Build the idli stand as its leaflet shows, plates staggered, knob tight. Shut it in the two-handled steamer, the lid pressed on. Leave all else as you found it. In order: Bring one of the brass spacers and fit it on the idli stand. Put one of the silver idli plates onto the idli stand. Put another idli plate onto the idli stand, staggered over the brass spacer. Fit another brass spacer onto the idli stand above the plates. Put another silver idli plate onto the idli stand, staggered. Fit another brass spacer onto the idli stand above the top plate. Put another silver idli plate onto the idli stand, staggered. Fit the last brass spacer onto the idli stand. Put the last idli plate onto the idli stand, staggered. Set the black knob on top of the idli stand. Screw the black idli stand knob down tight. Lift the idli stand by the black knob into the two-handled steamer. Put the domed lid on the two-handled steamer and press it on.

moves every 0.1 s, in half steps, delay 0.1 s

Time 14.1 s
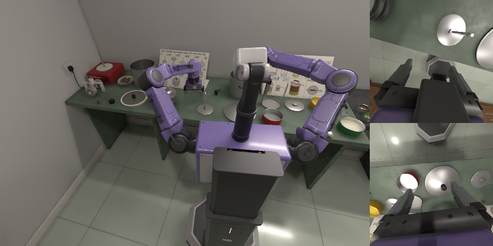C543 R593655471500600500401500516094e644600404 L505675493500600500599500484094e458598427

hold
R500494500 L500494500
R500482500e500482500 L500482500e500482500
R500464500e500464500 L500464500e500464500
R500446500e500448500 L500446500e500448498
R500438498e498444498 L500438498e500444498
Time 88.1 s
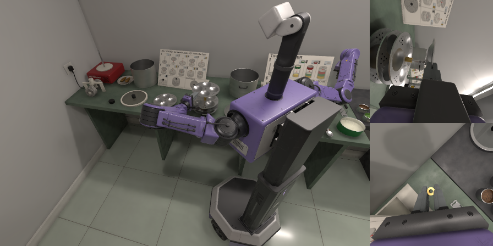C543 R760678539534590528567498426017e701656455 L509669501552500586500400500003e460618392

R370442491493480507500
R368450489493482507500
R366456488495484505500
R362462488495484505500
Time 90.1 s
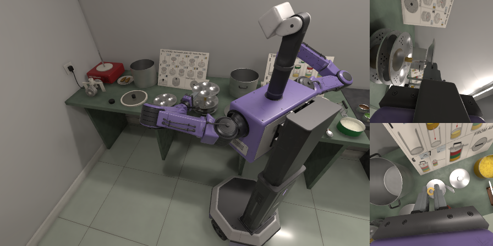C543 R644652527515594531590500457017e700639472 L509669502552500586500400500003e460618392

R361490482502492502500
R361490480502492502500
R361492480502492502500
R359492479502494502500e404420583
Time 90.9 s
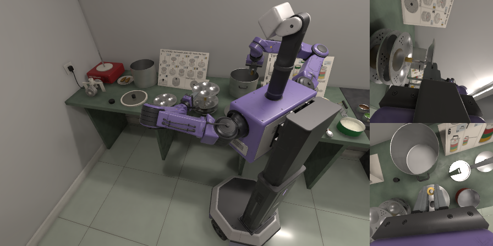C543 R597649520512593534594500465017e673614503 L509669502552500586500400500003e460618392

R359500479504494500500
R357502479506494501500
R357504481506494501500
R359506481508494501500
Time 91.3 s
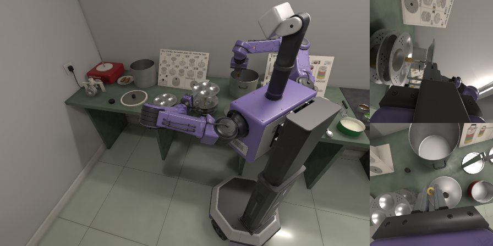C543 R577649517512592536595500468017e649607510 L509669502552500586500400500003e460618392

R359508483508494501500
R361510484508494501500
R361514486510494499500
R364520488512496497500
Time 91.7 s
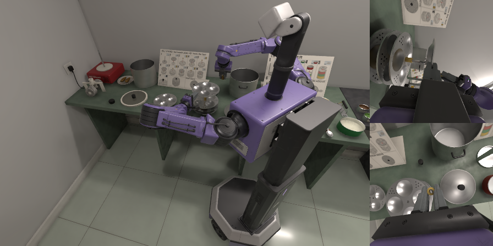C543 R550651514512591541596500471017e625604511 L509669502552500586500400500003e460618392

R379526498517496496500
R401530506519496496500
R438522511514496498500
hold
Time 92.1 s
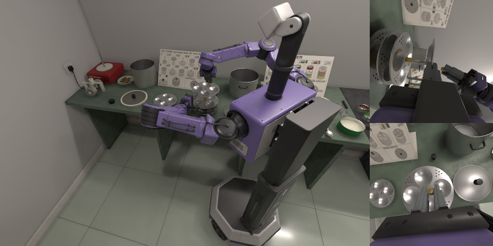C543 R529655512514587548596499474017e604605504 L509669501552500586500400500003e460618392

hold
R500498502502500500500
hold
hold
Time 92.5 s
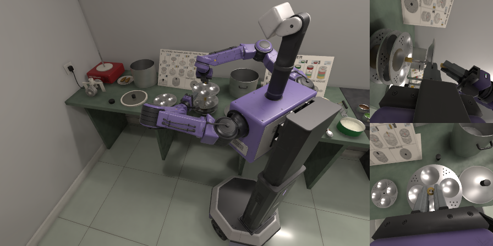C543 R525657513513585551597500475017e600606503 L509669502552500586500400500003e460618392

L498508500
L498516500
L498520500
L500520498
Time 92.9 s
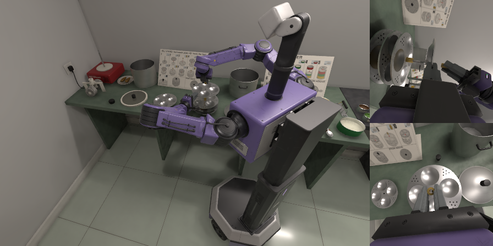C543 R525657513514585551597500475017e600606503 L509670502552500586500400500003e460618392

L500516498
L500514500500500500500
L500512500
L500512500
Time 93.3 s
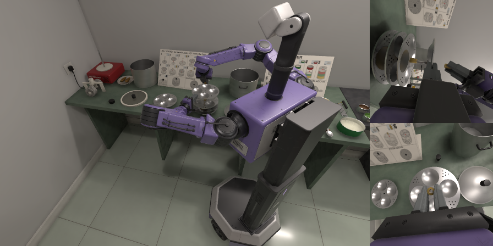C543 R525657513514585551597500475017e600606503 L509674501552500586500400500003e460620393

hold
hold
hold
hold
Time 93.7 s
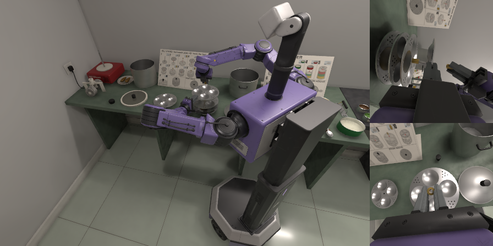C543 R525657513514585551597500475017e600606503 L509675501552500586500400500003e460620394

L502518500
L502536500
L502548500
L500544500
L500534498
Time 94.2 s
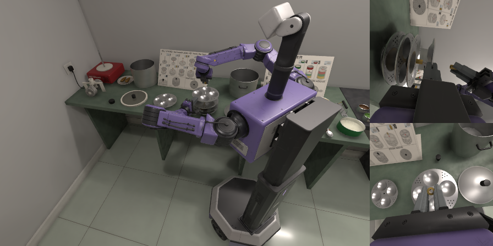C543 R525657513514585551597500475017e600606503 L509680502552500586500400500003e460623396

R500504500 L500524498
R500526500
R498552498 L500506500500500500510
R498568498
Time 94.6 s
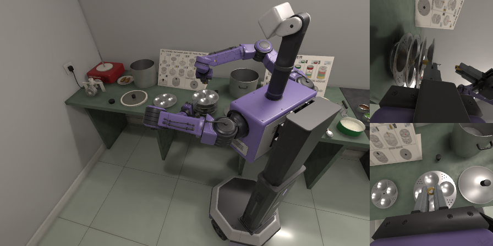C543 R525658513514585551597500475017e599606503 L509685501552500586500400500003e461626398

R498570500
R500556500e499542512 L500500500
R500540500e499530508 L498498496
R500526498 L488498480
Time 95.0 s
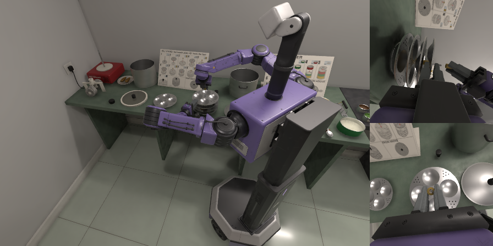C543 R525669513514585551597500475017e598613505 L509685501552500586500400500013e461626398

R500520500 L476496463500498500540e489496458
L463484453498492500540e485490436
L453470456498484502540e485486420
R500502500 L434466482496472502540
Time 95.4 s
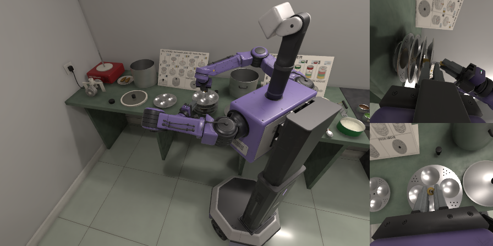C543 R525673513514585551597500475017e598616505 L506685498551500586500400500013e459625393

L418470510494462503540
L403484539492458503540
L392498558492456503518
L389510571492456501500
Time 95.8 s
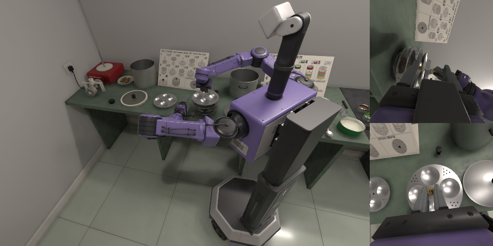C543 R525673513514585551597500475017e598616505 L493680496533504594501400504063e458623382

L390518578492454501500
L396526580490454501500
L404534577490454501500
L424542568490456501500
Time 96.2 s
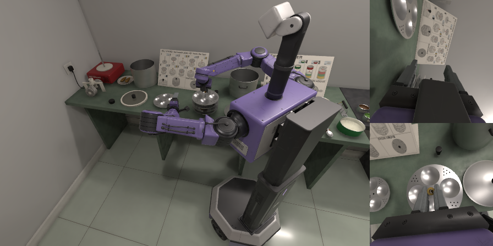C543 R525673513514585551597500475017e598616505 L474682509507509599500400509070e459623390

L443546554490460501500
L468534534492472501500
hold
hold
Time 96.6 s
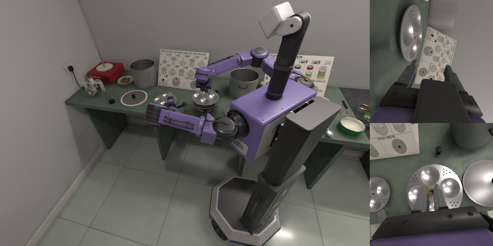C543 R525673513514585551597500475017e598616505 L463689519485515598498401514070e462625403

hold
hold
R500528500 L500526504
R500552500 L499552506
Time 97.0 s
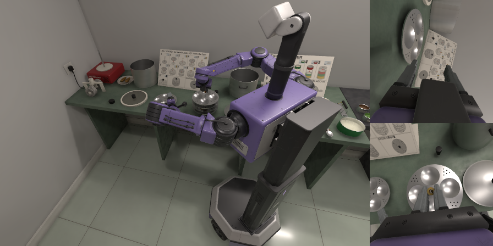C543 R525673513514585551597500475017e598616505 L462689519483515597498401515070e463625404

R500560500 L499566506
R498546502 L499560508
R500524500 L499544508
R500512500500500502513 L499532510e507532513
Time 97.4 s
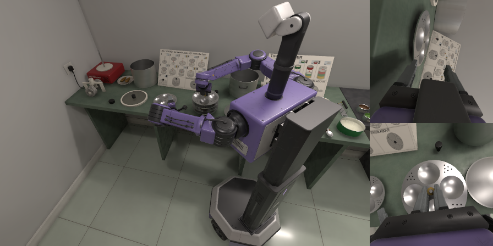C543 R525681513514585551597499474017e597621506 L462698520483515597498401515070e464631408

L498518514e507522513
L496508516
R500498500 L498500520
R500496498 L497500524
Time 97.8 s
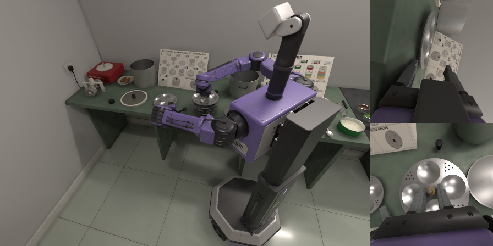C543 R525683513513585551597500474030e598622506 L462702522483515597498401515070e465635410

R497482490 L497500528
R492464479500500500518 L495500526
R488446462498500498500 L498500518
R489436456494498497500
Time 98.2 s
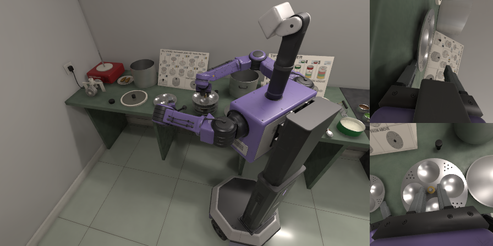C543 R524680512513585551597500474037e597620506 L461702527483515597498401515070e467635413

R497436490482492496500
R512444536472488495500 L500500502502500500460
R529468582464482494500 L500500502502500500460
R542492606464478496500 L502500502500500500460
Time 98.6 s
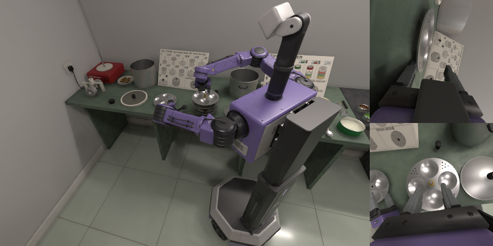C543 R524670509514588545597496478048e598615505 L461702527483515597497401515069e468636414

R551516613466476498500 L500500500500500500462
R555530611470476500500
R558542606472476501500
R561552600473476503500 L500496500
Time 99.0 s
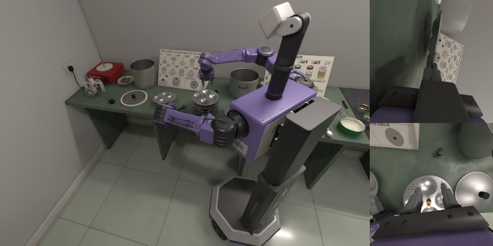C543 R531671527511596527599491493048e609618511 L461703528483515597497401515003e468636414

R563564594475476503500 L500488500
R562572588477476503500 L500478500
R559582583479476506500 L500470500
R555586577479476506500 L500468500
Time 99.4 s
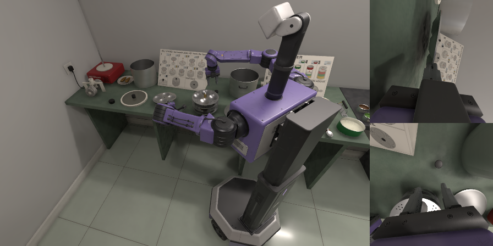C543 R542681544506599513599492508048e619624515 L461701528483515597497401515003e467635413

R545588564483476508500 L500476500
R535580546485478508500
R519554526
R509526511496494504500
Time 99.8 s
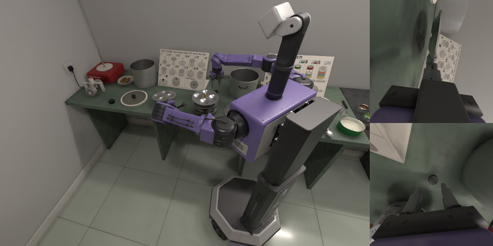C543 R550696556501600502597498523048e623633516 L461697528483515597497401515003e467632412

hold
R500498500
hold
R500502500
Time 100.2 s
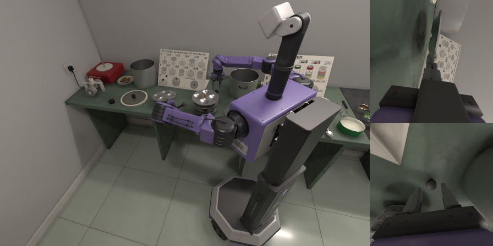C543 R551699557500600500597500526048e623635515 L461697528483515597497401515003e467632412

R500518500
R498536500
R498548500
R498550500
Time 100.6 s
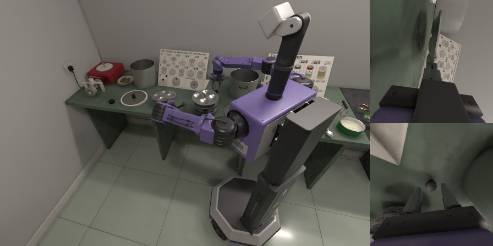C543 R551700557500600500597500526048e623636515 L461697528483515597497401515003e467632412

R500540500
R500530498
R500516498
hold
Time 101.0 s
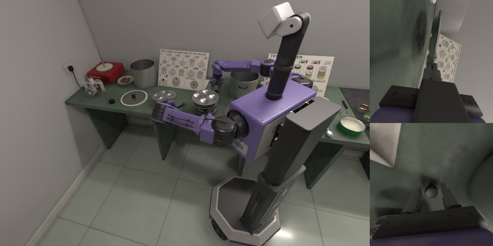C543 R550709557500600500597500526048e621639515 L461697528483515597497401515003e467632412

hold
hold
R500500500500498500460
R500500500500500500460
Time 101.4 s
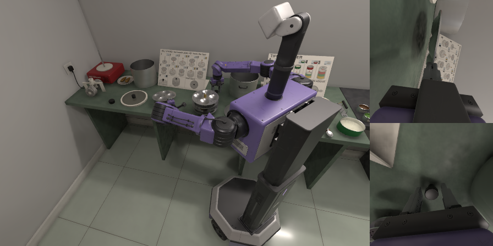C543 R550710557500600500597500526048e621640515 L461697528483515597497401515003e467632412

R500500500500500500466
hold
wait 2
R498482496502498500500
R495450487502496500500e514482504
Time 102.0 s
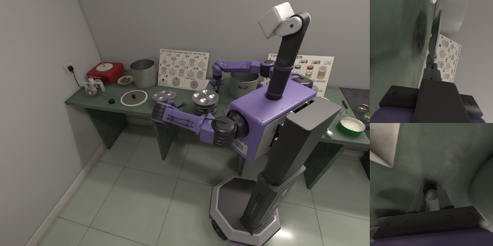C543 R550710557500600500597500526030e621640515 L461697528483515597497401515003e467632412

R489416473504494500500
R479394453502494502500
R469390436502494500500
R461392423502494500500
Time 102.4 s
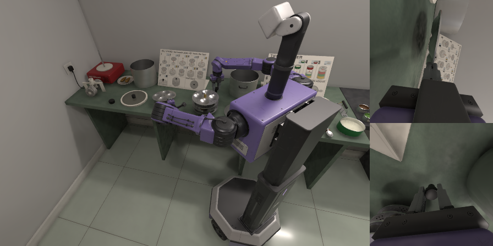C543 R549699554499600502596500529030e624635516 L461697528483515597497401515003e467632412

R456398416
R452402410
R448406407
R447408407
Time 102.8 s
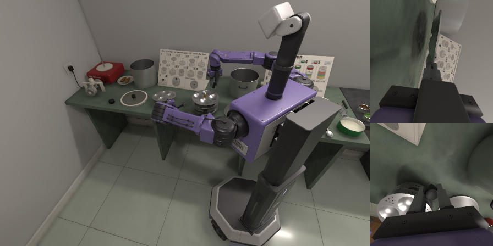C543 R542681540499600503595500531030e623626515 L461697528483515597497401515003e467632412

R445410407498502500500
R443412407
R444418411496506500500
R449428419494508499500
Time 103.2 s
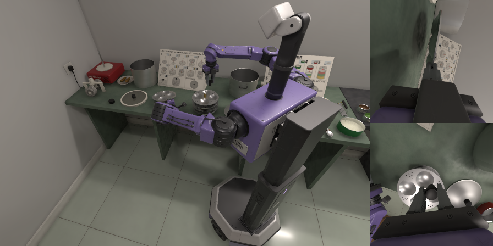C543 R532665524499600503595500530030e616618513 L461697528483515597497401515003e467632412

R461448441494508499500
R478472465
hold
R500498498500502500500
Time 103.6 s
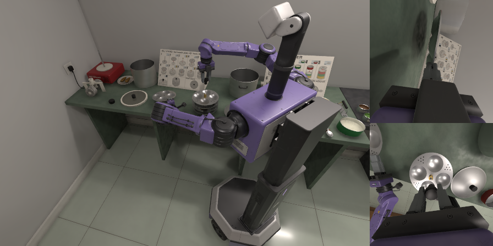C543 R525655513500600500596500527030e608613509 L461697528483515597497401515003e467632412

hold
hold
hold
L511472491504512500500
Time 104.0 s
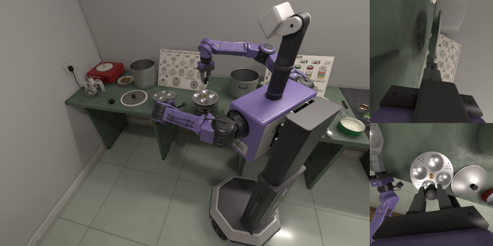C543 R525655512500600500597500526030e608613509 L461697528483515597497401515003e467632412

L527444479506524501500
L547426461506534499500
L565426445506538499500
L578432435508540499500
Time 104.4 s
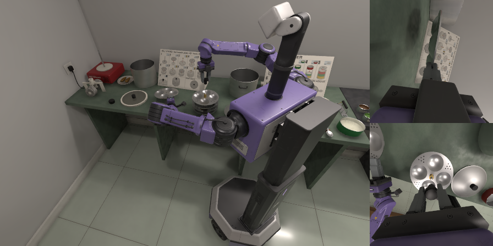C543 R525655513500600500597500526030e608613509 L466689524496513599499401513003e464628407

L586436434508540499500e478476427
L590438436508540497500e484480434
L592438438508540497500
L596436441508540497500
